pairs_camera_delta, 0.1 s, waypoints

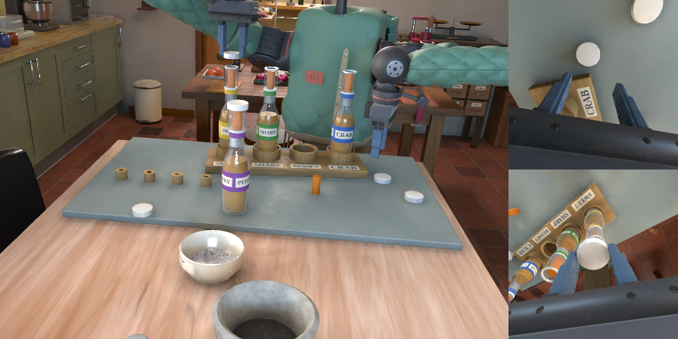R -54 -292 1194, -4 92 40, -93 -18 33, 42. L 310 -52 1211, -4 92 40, -42 35 -84, 59. Base. Camera 1449, 4 -92 -40

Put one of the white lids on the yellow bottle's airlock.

R: position x=+1 y=+3 z=+2 rotation rx=-0.2 ry=+0.3 rz=+0.4 grip=-5 | L: position x=+23 y=+35 z=+19 rotation rx=+0.4 ry=-6.5 rz=-2.7 | base forward=+0 left=+0 turn_left=+0.0
